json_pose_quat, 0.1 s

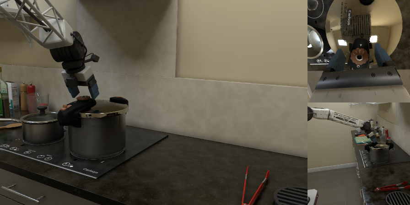R 871 307 239, 44 3 -90, 11 -99 2, 78. Camera 89 -420 421, 86 48 -20, 49 -87 2
{"arm": {"position": [0.871, 0.307, 0.239], "rotation": [0.001, -0.973, -0.055, -0.224], "gripper": 0.078}}

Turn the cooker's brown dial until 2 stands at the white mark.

{"arm": {"position": [0.868, 0.308, 0.238], "rotation": [0.014, -0.958, -0.110, -0.265]}}
